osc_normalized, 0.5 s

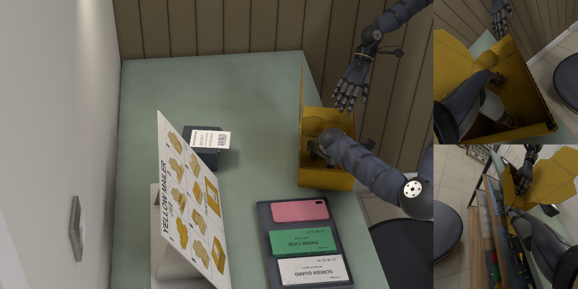R 326 -206 812, 4 11 -99, 30 95 12, 30, tips 56 104 74, 27 143 97, 4 153 102, -18 145 97, -40 123 85. L 397 133 815, 1 -3 -100, -22 98 -3, 96, tips 15 12 122, 21 -105 124, 4 -106 125, -12 -107 122, -28 -105 102. Base. Camera 419 1451 2017, 17 -74 -65, -98 -21 -1

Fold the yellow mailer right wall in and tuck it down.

[-0.423, 0.246, -0.034, 0.074, -0.022, -0.324, 0.39, 0.000, 0.000, 0.000, 0.000, 0.000, 0.000, 0.000, 0.000, 0.000, 0.000, 0.000, 0.000, 0.000, 0.000, 0.000, 0.000, 0.000, 0.000, 0.000, 0.000, 0.000, -0.99, 0.000, -0.015, 0.005, 0.000, 0.000, 0.000, 0.000, 0.000, 0.000, 0.000, 0.000, 0.000, 0.000, 0.000, 0.000, 0.000, 0.000, 0.000]
